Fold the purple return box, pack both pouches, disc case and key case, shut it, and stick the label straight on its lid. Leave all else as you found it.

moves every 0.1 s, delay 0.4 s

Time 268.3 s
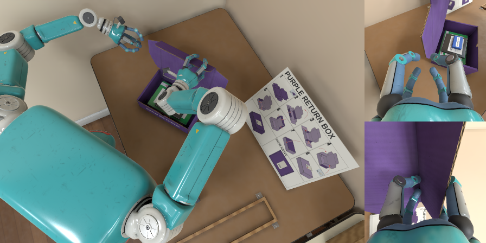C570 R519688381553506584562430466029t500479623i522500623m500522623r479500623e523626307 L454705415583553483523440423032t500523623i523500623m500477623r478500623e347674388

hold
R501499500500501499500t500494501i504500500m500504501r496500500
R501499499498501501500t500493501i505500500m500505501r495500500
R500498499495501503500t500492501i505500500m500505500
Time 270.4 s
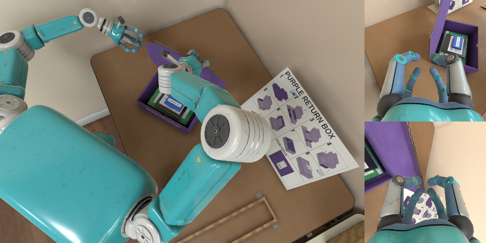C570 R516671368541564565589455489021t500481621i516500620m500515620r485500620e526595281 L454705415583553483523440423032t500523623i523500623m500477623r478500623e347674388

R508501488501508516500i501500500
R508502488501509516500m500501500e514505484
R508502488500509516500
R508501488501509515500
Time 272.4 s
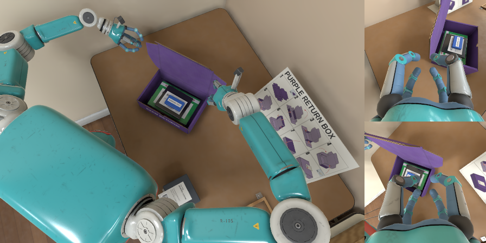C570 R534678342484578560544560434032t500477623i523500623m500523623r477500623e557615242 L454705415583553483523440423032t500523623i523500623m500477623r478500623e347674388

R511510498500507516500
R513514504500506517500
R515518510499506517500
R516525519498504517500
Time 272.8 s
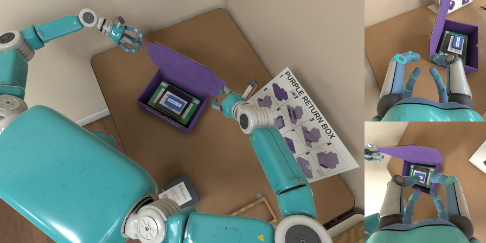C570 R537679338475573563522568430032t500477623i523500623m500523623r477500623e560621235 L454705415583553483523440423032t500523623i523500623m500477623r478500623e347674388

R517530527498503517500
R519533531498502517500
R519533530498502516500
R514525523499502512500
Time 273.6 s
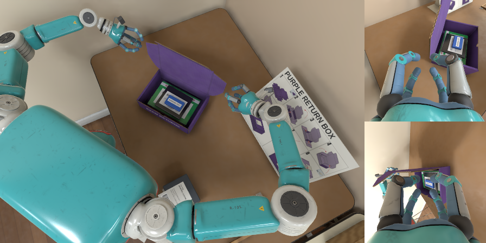C570 R552701352449556565474562426032t500477623i523500623m500523623r477500623e566644251 L454705415583553483523440423032t500523623i523500623m500477623r478500623e347674388

hold
R499499500 L500498499
R495498502 L504498497
R491498504 L508498494
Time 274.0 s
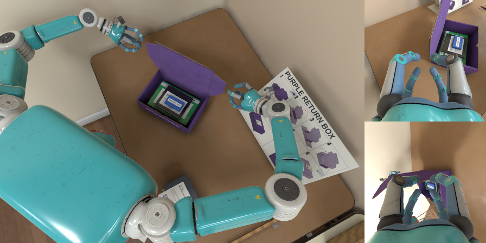C570 R554705357446553565469560426032t500477623i523500623m500523623r477500623e566650257 L454705415583553483523440423032t500523623i523500623m500477623r478500623e347674388

R484498508e498496507 L515499490e503500500
R478499512e497495510 L521499487
R476499514 L524499486
R476498513 L524498486
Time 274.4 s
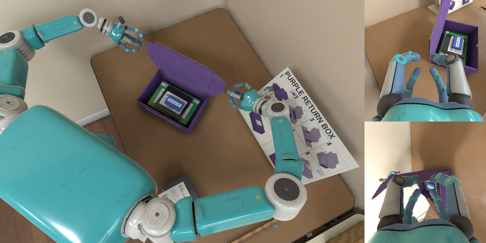C570 R554706357446553565469560426032t500477623i523500623m500523623r477500623e566650257 L454705415583553483523440423032t500523623i523500623m500477623r478500623e347674388

R475499513 L523499485
R476498513500501500500 L522499486500499500500
R482498509500506500500 L517499489500494500500
R488498503500511500500 L510499491501489501500
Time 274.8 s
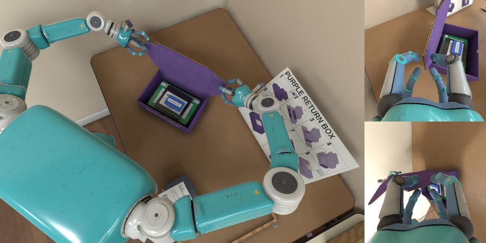C570 R546705361446553565469560426032t500477623i523500623m500523623r477500623e565649261 L462705411583553483523440423032t500523623i523500623m500477623r478500623e353673389

R492498499500514500500 L502498494501485501500
R495498497500516500500 L498498495500483500500e493488501
R497498497500518500500 L498499496500483499500e494503499
R497498497500518500500 L499499496500482500500e497515497
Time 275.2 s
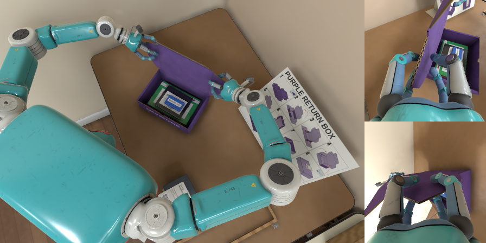C570 R536706368449553567466559427032t500477623i523500623m500523623r477500623e563648265 L473705404584553486526440424032t500523623i523500623m500477623r478500623e359672391

R497498498500518500500 L499499496500481500500e500522496
R497498498500518500500 L499499496500481499500
R497499497500519500500 L499499496500481500500
R497499498500519499500 L499499496500481500500
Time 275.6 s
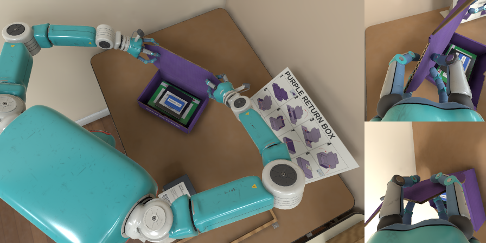C570 R534705367466553577450559437032t500477623i523500623m500523623r477500623e563641264 L473705402584553506542441432033t500523624i523500623m500477623r478500623e357668391

R497499498500519499500i499500500e491491516 L499499496500481500500t500499499
R497499498500519500500 L499499496500481500500m500501500
R497499498500519500500r501500500 L500499496500480500500
R496499498500519500500 L500499495500481500500t500499500e524512496
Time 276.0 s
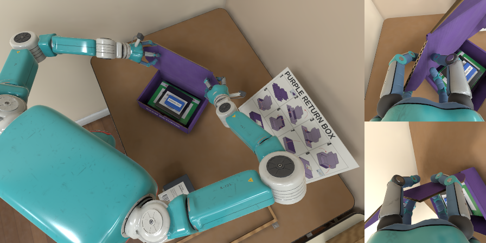C570 R533705367488553584435560453032t500477623i523500623m500523623r477500623e560632268 L473705401580553529559441446033t500523624i523500623m500477623r478500623e358677389

R496499498500519500500i499500499 L500499494500481500500e525490504
R496499498500517500500 L500498494500482500500m500501499e527468511
R497499499500511500500i499500499r501500500 L500498497500488500500e519473509
L500498499500496500500
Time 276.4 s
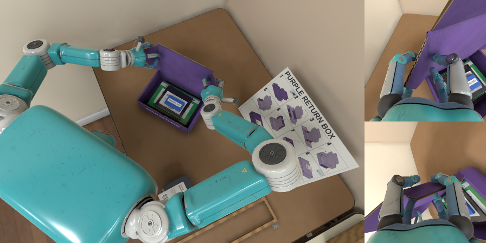C570 R532705366512553584425560473032t500477623i523500623m500523623r476500623e556629275 L473705401569553550572440464033t500523623i523500623m500477623r478500623e366686387

R500498500500494500500i499500500 L499498501500506500500
R502498501500486500500 L499498503500514500500t500501501m500501500
R503498501500483500500 L500499504499517500500
R503498501500482500500r499500500 L499499503499518500500t500502501
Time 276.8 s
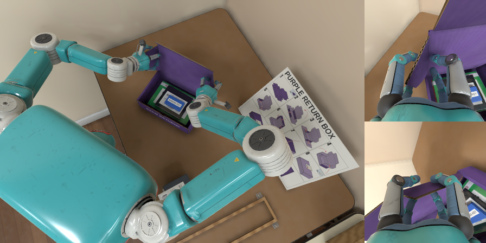C570 R532705365531553579421560491032t500477623i522500623m500523623r478500623e551629282 L473705399555553564578440482031t500521623i523500623m500477623r478500623e375678390

R505498496500481500500 L494498503500518500500t500502500
R507498490500482501500 L489498502500518500500
R508498484500482500500i499500500 L482498500500518500500e468477499
R511498480500484500500 L477498500500516500500
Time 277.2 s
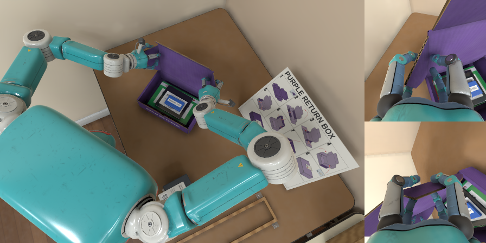C570 R532705366520553582423560481032t500477623i523500623m500523623r478500623e555629277 L473705400564553556575440472031t500522623i523500623m500477623r478500623e368675391

R514498476500490500500i501500500 L473497502500510500500t500499500
R517499475 L471498503m500499501
R513499480 L476499503
R508498487 L485498502
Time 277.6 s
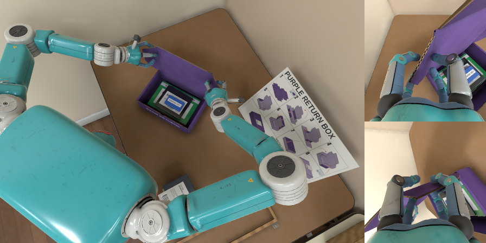C570 R534705363497553585431560460032t500477623i522500623m500523623r477500623e560632265 L470705401576553537564440452033t500524623i523500623m500478623r478500623e355667391

R505499494 L492499501
hold
hold
hold
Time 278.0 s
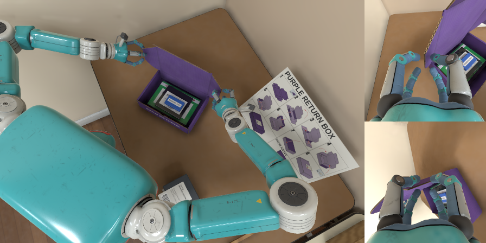C570 R541705353486553584436560451032t500477623i523500623m500523623r477500623e564634252 L457705402580553527558440445032t500523623i523500623m500477624r478500623e343661388

hold
R505499498 L496499504
R512500498 L492501510
R520504502 L492504518
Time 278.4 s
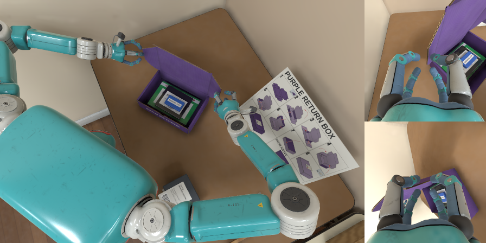C570 R542705351486553584436560451032t500477623i523500623m500523623r477500623e564634250 L455705402580553527558440445033t500523623i523500623m500477624r478500623e341661388

R523508508 L495507524
R516508513 L503506520
R504505514 L510505510500499500500e513502505
R492502510 L512502497
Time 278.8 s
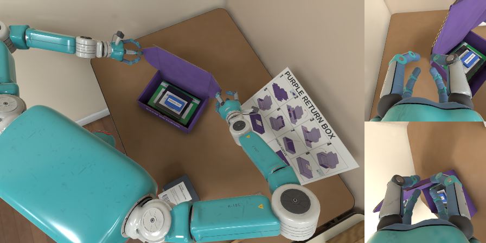C570 R545705351486553584436560452032t500477623i523500623m500523623r477500623e565635248 L454705404580553527558440445033t500523623i523500623m500477624r478500623e340660387

R484499504 L511500487
R479498497 L507499480
R477499494500499500500t500499500i501500500m500501500r498500500 L505499478t500502500i501500500m500499499r498500500
R480499495500498500500 L506499480500502500500
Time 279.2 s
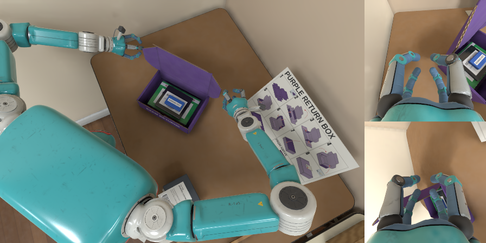C570 R551709355486553583436560451032t500477623i523500623m500523623r477500623e565640251 L454708412580553527558440445033t500523623i523500623m500477624r478500623e343659388

R482498496499496499500t500496500i504500500m500504500r494500500 L507498482500505501500t500506501i503500500m500497500r497500500
R486496498498492499500r493500501 L507495486500508502500t500507501i503500500m500497500r497500500
R489493500497489499500t500496500i504500500m500504500r491500501 L506493490499511503500t500508501i504500500m500497500r497500500
R491493501497489499500t500497500i504500500m500504500r490500501 L506493492499511503500t500509500i505500500m500496500r496500500
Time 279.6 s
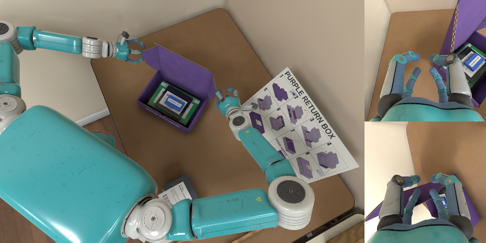C570 R544709356486553584436560452032t500477623i523500623m500523623r478500623e565639254 L458709406580553528559440445031t500521623i523500623m500477624r478500623e345663389

R492494502498489499500t500496500i504500500m500504500r488500501 L506493493500511502500t500508500
R493496502500491500500t500496500i504500500m500505500r487500500 L505495495500508500500t500509500i505500500m500495500r495500500
R495498502501494501500t500496500i504500500m500504500r487500500 L504497497500505498500t500510500i504500500m500495500r495500500
R496498503502496501500t500496500i505500500m500505500r487500500 L504499498500505498500t500511500i505500500m500494500r494500500
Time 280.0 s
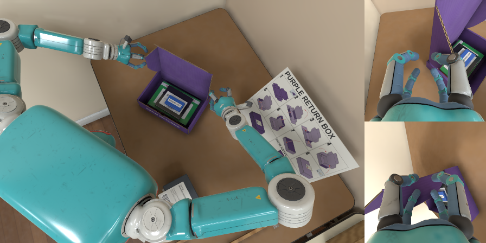C570 R537708355477555580442559443040t500473623i526500623m500526623r476500623e564637255 L461708400581555518554441439039t500527623i526500623m500474623r474500623e347659390

R496498504503496500500t500496500i505500500m500504500r488500500 L504498498500505498500t500511500i505500500m500495500r495500500
R497498503503496499500t500495500i505500500m500505500r487500500 L505497498502504497500t500512501i505500500m500495500r495500500e506493502
R498497503505495497500t500495500i505500500m500505500r487500500 L504497499505505497500t500512501i506500500m500495500r495500500e504497501
R499495503507495493500t500495500i505500500m500505500r486500500e502509498 L503495501510506498500t500512501m500495500r495500500e501503500
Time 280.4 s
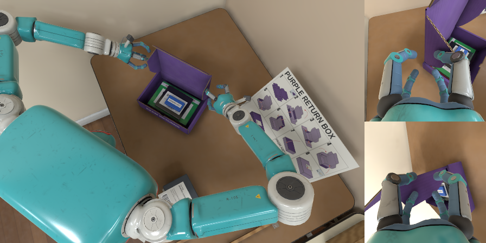C570 R534707356467556576450558435050t500468623i531500623m500531623r467500623e564638256 L463707398583556508546441433050t500533622i531500623m500469623r469500624e350653391

R501494503509495490500t500496500i505500500m500505500r487500500e502508496 L502494502514506498500t500512500i505500500m500494500r494500500e499507500
R501492504510494488500t500496500i505500500m500505500r486500500e502509496 L502493503515506497500t500511500i505500500m500495500e497508500
R501495503509494488500t500496500i505500500m500505500r487500500e501507499 L501495503515506497500t500511500i506500500m500494500r494500500e497509500
R502493504510494488500t500495500i505500500m500505500r487500500e502509495 L502493504515506497500
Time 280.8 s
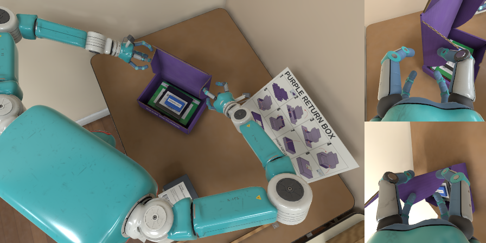C570 R534707358463553576456562435061t500463623i537500623m500537623r461500622e565643255 L465706398585552504539442428064t500540622i537500623m500463623r463500624e352650391

R502493503510494488500t500495500i504500500m500505500e502513495 L502493504516505498500t500509500i506500500m500494500r494500500
R502494503510494488500t500495500i505500500m500505500r490500500 L502493504516505498500t500506500
R502494503510494488500t500496500i505500500m500505500r492500500 L502494503515506497500t500507500i506500500m500494500r494500500
R502493504510494488500t500495500i505500500m500505500r493500500 L502494504515506497500m500496500
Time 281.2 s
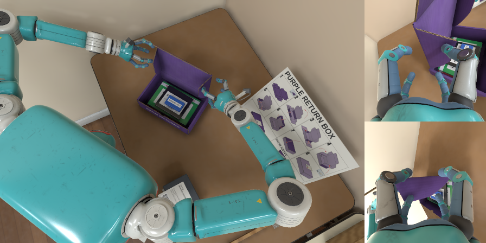C570 R535705360464548580473576442071t500458623i542500623m500542623r452500622e566646254 L466704399588548506529458414079t500550623i543500623m500457623r457500624e351652391

R502494504510495488500t500496500i505500500m500505500r494500500 L502494503515506498500t500506499i506500500m500495500r494500500
R502494504510495488500t500495500i505500500m500505500r494500500 L502494503515506498500m500496500e498509499
R503494503510494488500t500496500i505500500m500504500 L502494504515506497500t500505500i505500500m500495500r495500500e498511499
R502494503510494488500t500495500i505500500m500505500r496500500 L501494504515506497500t500503500m500496500e498510499
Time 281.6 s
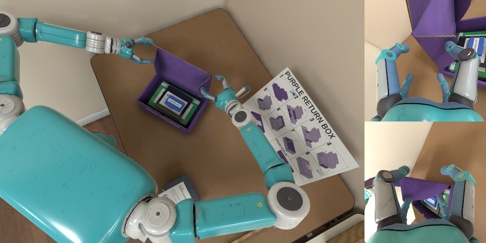C570 R536702361465543583491587451082t500452623i547500623m500547623r445500622e567651251 L467702401590543509521476405090t500555623i548500624m500452623r452500624e350655391

R502495504509494488500t500497500r498500500 L502494503515506498500
R500494505504492489500r499500500 L505494502512508502500t500499500
R497494505499489489500t500501500i500500499m500500499r503500500 L507494500509511506500t500497500m500500499r500500499
R496494506496487489500t500501500i499500500m500499500r504500500 L509493500508512508500t500497500
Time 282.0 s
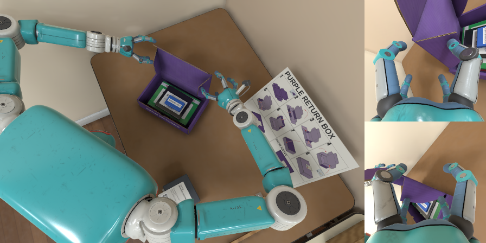C570 R537700363464537586514593466094t500446623i554500623m500554624r438500623e567658250 L468699403593536509510500400102t500561622i554500624m500446623r446500624e349658390

R496495506495487489500m500499500 L508494500507512509500t500497501m500501500r499500500
R496496505496490492500t500502500i496500501m500497500r504500501 L505495500505510508500t500493501i494500500m500506501r505500501
R497497503497494495500t500506501i490500501m500490501r510500502 L503496500504506506500t500489501i488500500m500512501r512500501
Rt500511501i483500500m500483500r517500502 Lt500487500i483500500m500516500r517500500
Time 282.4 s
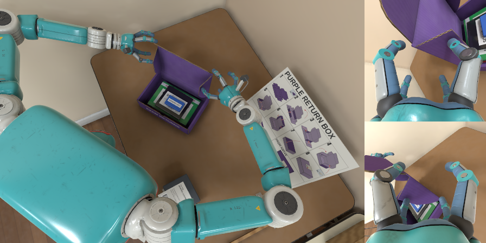C570 R537698365460536584531592475100t500443623i557500623m500557624r437500623e567660251 L469698404593536505499517401104t500561622i556500624m500444623r444500624e354649391

R498498500500499499500t500511500m500485500r517500501 L500498499501501501500t500492500i489500500m500510500r511500500
R499499500500500499500t500504500i495500500m500495500r511500500 L500499499t500499500i497500500m500501500r501500500
R500499500t500499500i504500500m500504500r504500499 Lt500503500i503500500m500494500r495500500
Rt500496500i508500500m500508500r498500499 Lt500504500i505500500m500492500r493500500
